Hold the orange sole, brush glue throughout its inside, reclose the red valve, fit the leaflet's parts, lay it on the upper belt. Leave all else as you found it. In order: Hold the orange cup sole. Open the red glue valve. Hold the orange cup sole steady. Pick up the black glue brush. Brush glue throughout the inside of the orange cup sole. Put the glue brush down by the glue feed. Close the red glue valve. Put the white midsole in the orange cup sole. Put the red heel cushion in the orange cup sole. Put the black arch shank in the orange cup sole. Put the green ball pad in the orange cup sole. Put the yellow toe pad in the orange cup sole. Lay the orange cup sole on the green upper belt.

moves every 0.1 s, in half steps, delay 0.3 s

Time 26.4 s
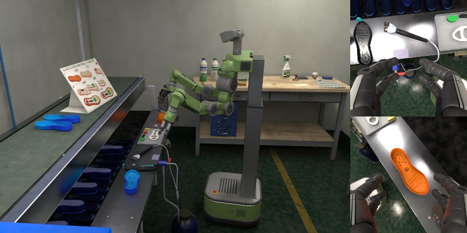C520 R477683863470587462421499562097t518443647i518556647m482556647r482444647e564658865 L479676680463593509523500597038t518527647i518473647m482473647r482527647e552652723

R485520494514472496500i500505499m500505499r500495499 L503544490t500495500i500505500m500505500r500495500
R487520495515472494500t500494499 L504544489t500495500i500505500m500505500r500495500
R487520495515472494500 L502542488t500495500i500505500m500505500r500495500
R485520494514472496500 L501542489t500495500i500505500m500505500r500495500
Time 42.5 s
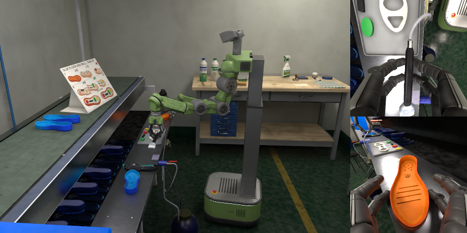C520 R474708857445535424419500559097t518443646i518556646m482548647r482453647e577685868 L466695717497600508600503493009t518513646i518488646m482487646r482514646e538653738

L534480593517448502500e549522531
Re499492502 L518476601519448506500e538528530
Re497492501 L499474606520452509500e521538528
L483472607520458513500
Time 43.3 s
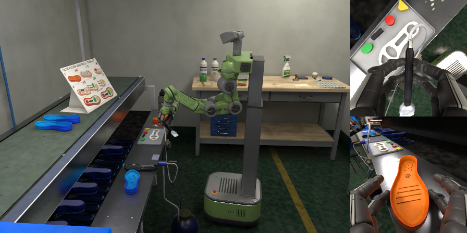C520 R475708857445535424419500559097t518443646i518556646m482548647r482453647e577684868 L476687756479595522579503562009t518513646i518488646m482487646r482514646e557662751

L479466609528476524500
L483466611530484528500
L489462612532490533500
L493460614535494537500
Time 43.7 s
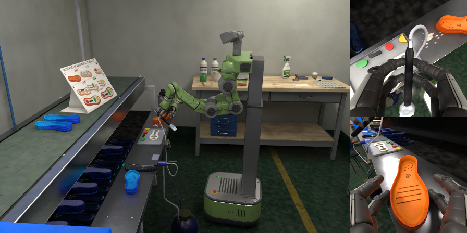C520 R475708857445535424419500559097t518443646i518556646m482548647r482453647e577684868 L469681778461588528560501580009t518513646i518488646m482487646r482514646e560665757

L494462615535498537500i500533481
L494462615536498538500
L494462615536498538500
L495462613536498538500
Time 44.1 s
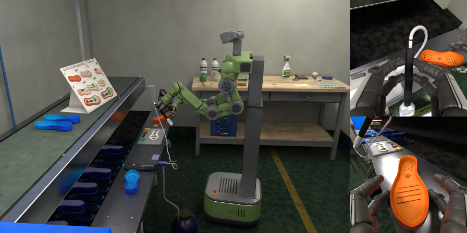C520 R475708857445535424419500559097t518443646i518556646m482548647r482453647e577684868 L466673801441570541553495584009t518513646i518488646m482487646r482514646e565672760

L494460615536498538500
L494466611535498537500
L497492589527498530500
L499522561518500521500
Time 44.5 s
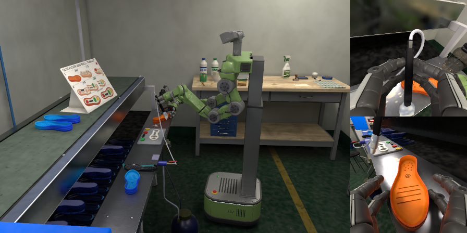C520 R475708857445535424419500559097t518443646i518556646m482548647r482453647e577684868 L463665826426541554554488583009t518513646i518488646m482487646r482514646e569679763

L501542532511500513500
L502542513
L503526504
hold
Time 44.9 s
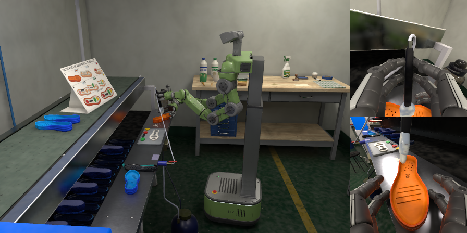C520 R475708857445535424419500559097t518443646i518556646m482548647r482453647e577684868 L462663844420516558555484582009t518513646i518488646m482487646r482514646e569684767

hold
hold
L508502515506504497500
L512504532515508494500
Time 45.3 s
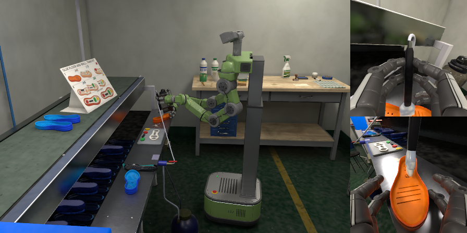C520 R475708857445535424419500559097t518443646i518556646m482548647r482453647e577684868 L462668845419512558556483581009t518513646i518488646m482487646r482514646e571687766

L517504541520510493500
L519504545522510494500
L522504548522510494500
L520502552519510494500
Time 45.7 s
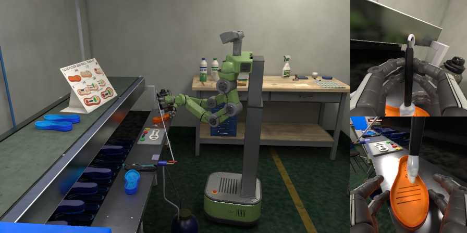C520 R475708857445535424419500559097t518443646i518556646m482548647r482453647e577684868 L463670849421510561557476578009t518513646i518488646m482487646r482514646e571687766

L509500546511508497500i500535479
L497496539505504498500
L484494525502500501500
L474492513499498502500
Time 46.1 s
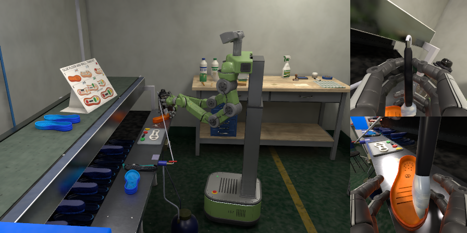C520 R474708856445535424419500559097t518443646i518556646m482548647r482453647e577684868 L467672856425506565559462571010t519511645i518486646m482486646r482514646e572688767

Ri500502500 L467488502493496505500
Rr500502500 L466488495488496505500
L474488486487498507500
Ri500502500r500503500 L483488477489498508500
